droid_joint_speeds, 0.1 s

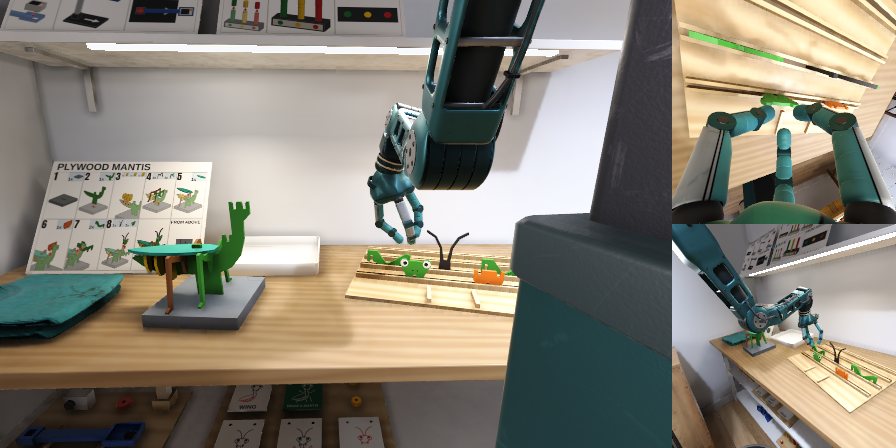R joints 10 21 87 14 -90 117, 518 -109 877, -6 -36 -93, -61 -72 32, 26, tips 0 -21 152, 19 11 153, -18 10 152. Torso joints 735. Base. Camera -142 180 1073, 95 -18 -24, -19 -98 0

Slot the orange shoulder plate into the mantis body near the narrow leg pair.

[0.41, -0.05, -0.20, -0.23, 0.27, -0.04, 0.82, 0.000, 0.000, 0.000, 0.000, 0.000, 0.000, 0.000, 0.000, 0.000, 0.000, 0.000, 0.000, 0.00]
